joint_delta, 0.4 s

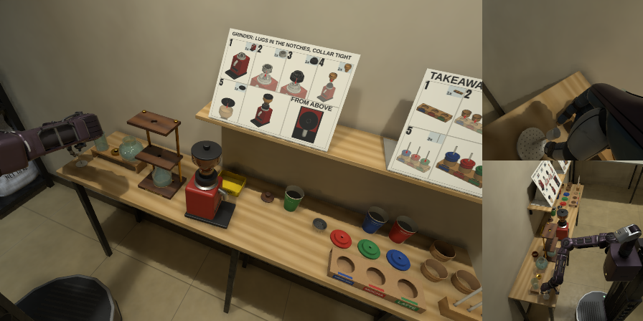R joints 75 13 -110 86 35 -63 94, 536 39 76, 0 0 -100, 100 6 0, 16, tips 13 19 104, 13 59 106, 5 36 63, -8 34 56, -18 33 50. Torso joints 740. Base. Camera -268 -785 867, 77 6 -64, 16 -98 10

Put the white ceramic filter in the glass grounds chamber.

R495500499497494503501495t500505500i500494500m500500500r500500500l500500500 B500500500
